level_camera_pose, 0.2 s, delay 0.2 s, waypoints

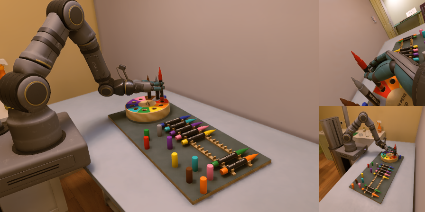R -21 332 982, 72 18 67, 68 0 -74, 11, tips 13 27 105, 18 50 106, 3 51 105. Base. Camera 474, -3 40 92, 100 7 0
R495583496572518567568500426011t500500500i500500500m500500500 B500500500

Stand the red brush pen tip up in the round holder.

R495587495572518567568500426000t501513496i499491497m500497499 B500501500
